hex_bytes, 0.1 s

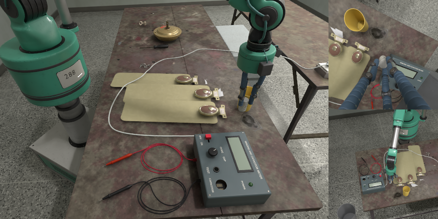R 275 480 550, 5 100 -2, 93 -5 -38, 26. Camera 663, -2 69 73, 100 3 0

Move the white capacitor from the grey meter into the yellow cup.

95982380380F7F77A2E22
